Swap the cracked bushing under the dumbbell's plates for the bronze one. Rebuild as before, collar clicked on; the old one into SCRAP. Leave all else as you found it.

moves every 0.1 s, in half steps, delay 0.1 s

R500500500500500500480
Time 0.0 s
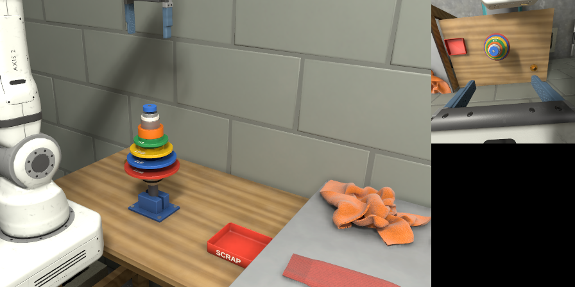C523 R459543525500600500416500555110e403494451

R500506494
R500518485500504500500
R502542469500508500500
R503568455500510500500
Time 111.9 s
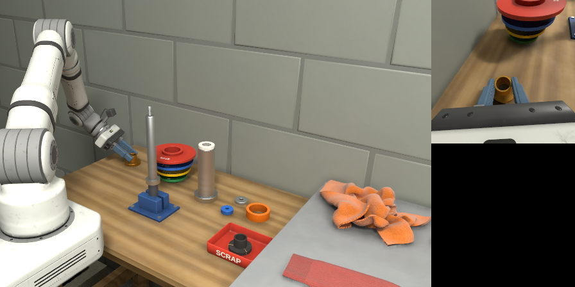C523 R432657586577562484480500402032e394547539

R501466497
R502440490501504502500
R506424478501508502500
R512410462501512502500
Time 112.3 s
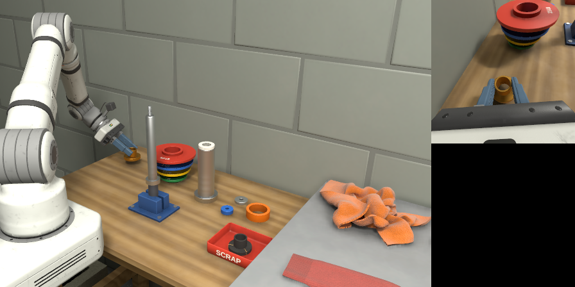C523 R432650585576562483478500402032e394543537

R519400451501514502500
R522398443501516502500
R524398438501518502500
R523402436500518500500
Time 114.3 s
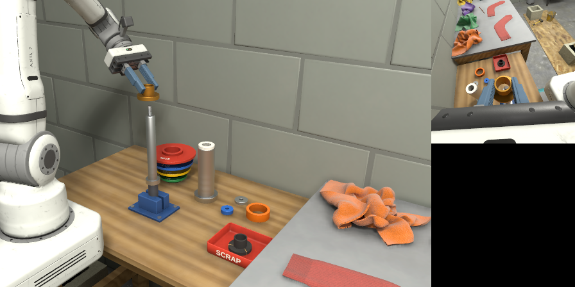C523 R461576512558562447432500427032e406495464

R503548492
R500544500
R501532502
R501514502
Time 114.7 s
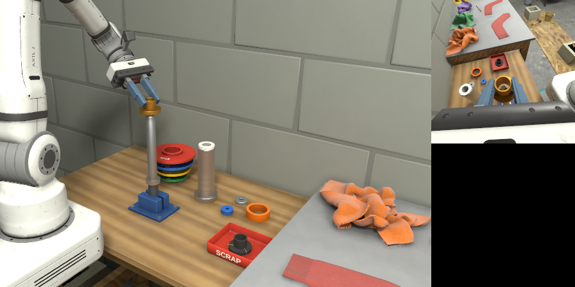C523 R461584510557561445431500428032e407495467

hold
hold
R498502501
R498506501
R498510501
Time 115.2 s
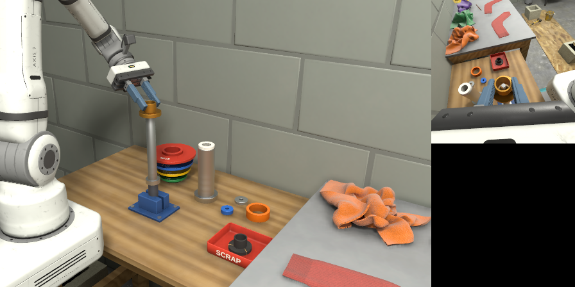C523 R461586510557562446431500427032e408496468

R498510501
hold
hold
R499498498
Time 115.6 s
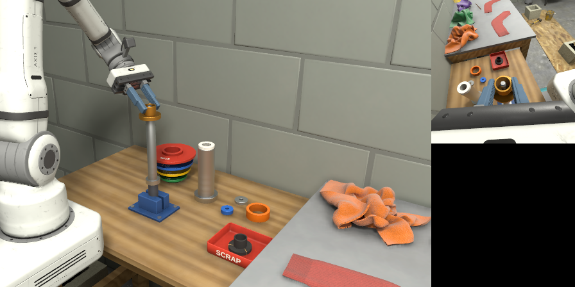C523 R461587510557562446431500427032e408496470

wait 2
R500516500
R500536500
R500564500
R500582500
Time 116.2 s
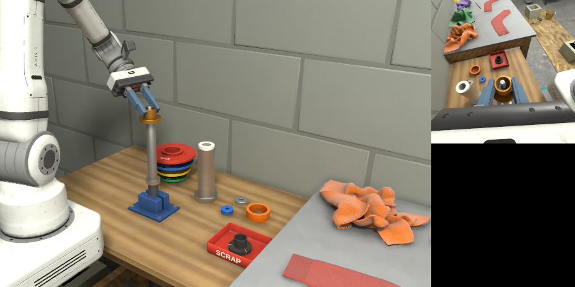C523 R461591510557561446431500427032e409496472

R500596500
R498598501
R498598501
R498594501
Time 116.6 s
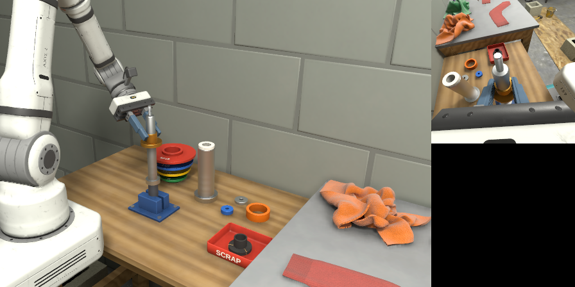C523 R461609510557561445431500428032e412500485

R500588500
R500576500
R500556500
R500536500
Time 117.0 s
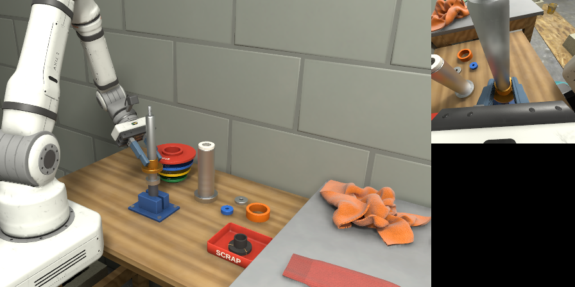C523 R461627510557561445431500428032e417508500

R500518500
R500510500500500500528
R500504500
R500504500
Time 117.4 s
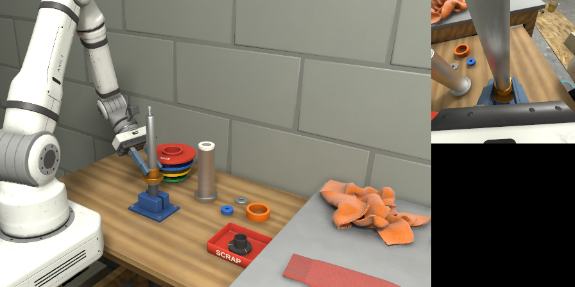C523 R461632510557562445431500428040e418511505

hold
hold
hold
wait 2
R488494512
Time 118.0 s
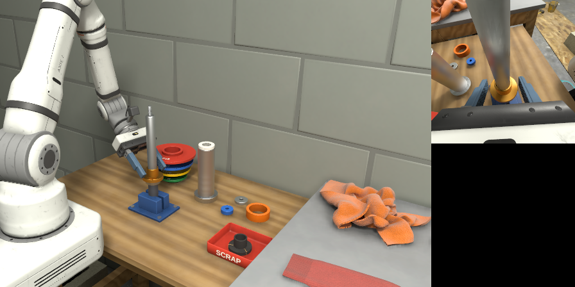C523 R461633510557562445431500428060e418511505

R473486524
R454474545
R441468557
R447468555
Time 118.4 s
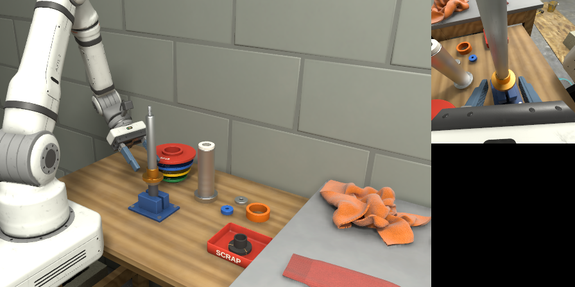C523 R455629516557561446431500427060e415511505

R469472545500502500520
R512470540500504500500
R549464540500506500500
R583462539500506500500
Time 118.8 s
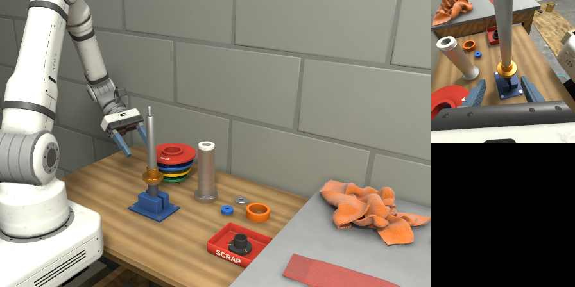C523 R452623526556561445430500429073e410510505

R600462536500506500500
R608466531500508500500
R611470527500508500500
R611476523499506498500
